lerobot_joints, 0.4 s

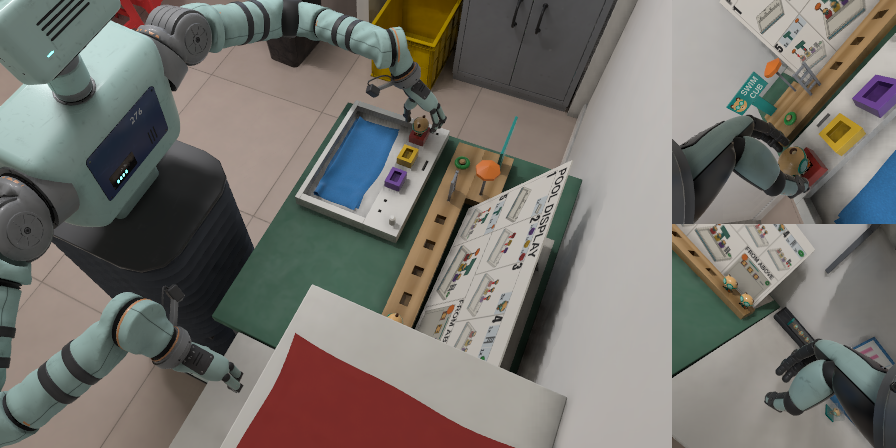R joints 32 73 -23 137 80 -100 92, 424 -263 151, 0 0 -100, 100 0 0, 24, tips 12 21 104, 18 58 105, 4 58 105. L joints 20 64 -4 100 79 -82 40, 507 432 88, -5 2 -100, -100 2 5, 48, tips 13 -9 105, 18 -70 105, 3 -70 106. Torso joints 235. Base. Camera 755 -372 1056, -27 43 -86, 90 44 -6
{"right_j1.pos": 32.3, "right_j2.pos": 73.0, "right_j3.pos": -22.6, "right_j4.pos": 137.4, "right_j5.pos": 79.5, "right_j6.pos": -100.3, "right_j7.pos": 92.0, "right_grip.pos": 30, "right_thumb_x.pos": 12.4, "right_thumb_y.pos": 20.7, "right_thumb_z.pos": 104.3, "right_index_x.pos": 17.7, "right_index_y.pos": 57.8, "right_index_z.pos": 105.3, "right_middle_x.pos": 3.6, "right_middle_y.pos": 57.7, "right_middle_z.pos": 105.1, "left_j1.pos": 20.0, "left_j2.pos": 63.5, "left_j3.pos": -4.2, "left_j4.pos": 100.4, "left_j5.pos": 78.7, "left_j6.pos": -82.2, "left_j7.pos": 40.0, "left_grip.pos": 60, "left_thumb_x.pos": 12.6, "left_thumb_y.pos": -8.9, "left_thumb_z.pos": 104.7, "left_index_x.pos": 17.5, "left_index_y.pos": -69.6, "left_index_z.pos": 105.4, "left_middle_x.pos": 3.1, "left_middle_y.pos": -69.8, "left_middle_z.pos": 105.7, "t1.pos": 235.1, "forward.pos": 0.0, "left.pos": 0.0, "turn_left.pos": 0.0}

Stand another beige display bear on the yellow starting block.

{"right_j1.pos": 32.3, "right_j2.pos": 73.0, "right_j3.pos": -22.6, "right_j4.pos": 137.3, "right_j5.pos": 79.5, "right_j6.pos": -100.2, "right_j7.pos": 91.9, "right_grip.pos": 31, "right_thumb_x.pos": 13.0, "right_thumb_y.pos": 19.9, "right_thumb_z.pos": 104.2, "right_index_x.pos": 17.5, "right_index_y.pos": 57.9, "right_index_z.pos": 105.5, "right_middle_x.pos": 3.7, "right_middle_y.pos": 58.0, "right_middle_z.pos": 105.7, "left_j1.pos": 26.3, "left_j2.pos": 68.7, "left_j3.pos": -4.4, "left_j4.pos": 103.7, "left_j5.pos": 87.0, "left_j6.pos": -90.6, "left_j7.pos": 47.6, "left_grip.pos": 60, "left_thumb_x.pos": 12.3, "left_thumb_y.pos": -8.5, "left_thumb_z.pos": 104.7, "left_index_x.pos": 17.5, "left_index_y.pos": -69.2, "left_index_z.pos": 105.3, "left_middle_x.pos": 3.9, "left_middle_y.pos": -69.8, "left_middle_z.pos": 104.9, "t1.pos": 235.2, "forward.pos": 0.0, "left.pos": 0.0, "turn_left.pos": 0.0}
